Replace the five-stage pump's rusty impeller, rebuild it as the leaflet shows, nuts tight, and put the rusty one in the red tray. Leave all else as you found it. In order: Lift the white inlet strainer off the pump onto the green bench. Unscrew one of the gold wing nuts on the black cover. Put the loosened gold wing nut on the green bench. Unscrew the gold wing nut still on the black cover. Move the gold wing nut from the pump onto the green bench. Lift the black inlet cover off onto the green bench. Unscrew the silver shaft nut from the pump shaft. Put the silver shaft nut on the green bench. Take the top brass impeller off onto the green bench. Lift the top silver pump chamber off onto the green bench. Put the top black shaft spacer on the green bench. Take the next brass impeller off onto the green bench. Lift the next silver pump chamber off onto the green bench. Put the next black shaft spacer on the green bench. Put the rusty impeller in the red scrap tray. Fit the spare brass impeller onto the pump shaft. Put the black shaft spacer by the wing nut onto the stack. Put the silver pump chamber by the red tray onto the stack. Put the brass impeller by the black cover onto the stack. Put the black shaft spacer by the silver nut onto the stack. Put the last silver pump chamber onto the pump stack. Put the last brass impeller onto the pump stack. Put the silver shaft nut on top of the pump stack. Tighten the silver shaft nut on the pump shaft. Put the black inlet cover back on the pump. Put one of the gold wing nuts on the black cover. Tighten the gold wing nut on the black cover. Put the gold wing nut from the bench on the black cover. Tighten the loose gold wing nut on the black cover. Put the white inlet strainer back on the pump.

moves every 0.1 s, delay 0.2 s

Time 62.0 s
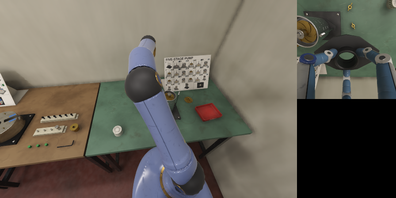C549 R498621383501600500407501536045t500469646i528515646m474515646e497550302 E491549

R459535507501500501500
R461538506
R462539506
R463540506
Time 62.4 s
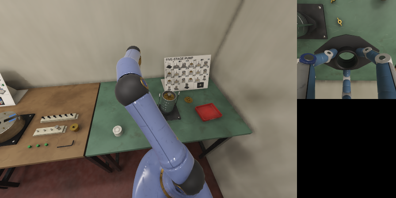C549 R480635386500600500407501536045t500469646i528515646m475515646e488558305 E491549

R465542506e481530510
R468544505i475484487m522486489e481531510
R477547504e485529509
R486550503
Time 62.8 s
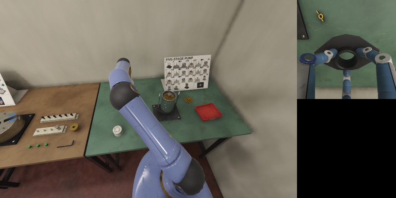C549 R465652389501600500407501536045t500469646i528515646m475515646e481569310 E491549

R494547501
R499540500
R502531500
R502521501
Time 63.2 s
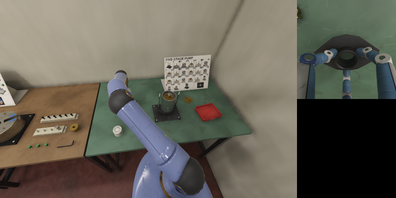C549 R459673389500600500407500536045t500469646i528515646m474515646e475581314 E491549

R501510500
R500502500
hold
hold
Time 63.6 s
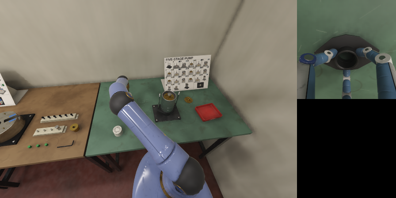C549 R459681390500600500407500536045t500469646i528515646m474515646e475586316 E491549

hold
hold
R501499500i474485487m521485489
hold
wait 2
